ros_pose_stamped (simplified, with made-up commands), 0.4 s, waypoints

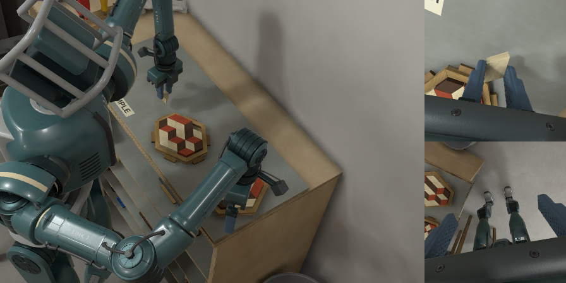R 477 -70 396, 0 0 -100, 0 -100 0, 110. L 135 491 80, 0 1 -100, 48 87 1, 26. Base. Camera 532 -825 1527, -10 63 -77, 96 26 8
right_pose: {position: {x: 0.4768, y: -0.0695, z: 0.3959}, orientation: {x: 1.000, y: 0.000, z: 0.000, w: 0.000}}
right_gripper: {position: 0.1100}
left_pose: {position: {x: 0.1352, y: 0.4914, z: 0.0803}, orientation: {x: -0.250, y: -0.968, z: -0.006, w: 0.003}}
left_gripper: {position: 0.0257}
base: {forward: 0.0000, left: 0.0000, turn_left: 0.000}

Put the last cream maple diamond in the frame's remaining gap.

right_pose: {position: {x: 0.4762, y: -0.0694, z: 0.3963}, orientation: {x: 1.000, y: 0.000, z: 0.000, w: 0.000}}
left_pose: {position: {x: 0.2333, y: 0.4412, z: 0.0787}, orientation: {x: -0.135, y: -0.991, z: -0.007, w: -0.002}}
left_gripper: {position: 0.0207}
base: {forward: 0.0000, left: 0.0001, turn_left: 0.000}
